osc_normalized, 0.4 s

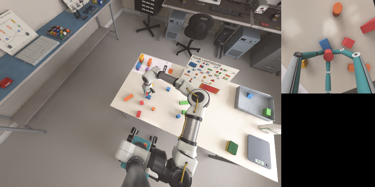R 537 126 75, 0 0 -100, -49 87 0, 30, tips 0 -20 199, 19 11 199, -19 11 199. Camera 131 20 988, 38 16 -91, 38 -93 0

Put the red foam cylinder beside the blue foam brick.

[0.003, 0.001, -0.025, 0.000, 0.000, 0.000, 0.82, 0.000, 0.000, 0.000, 0.000, 0.000, 0.000, 0.000, 0.000, 0.000]
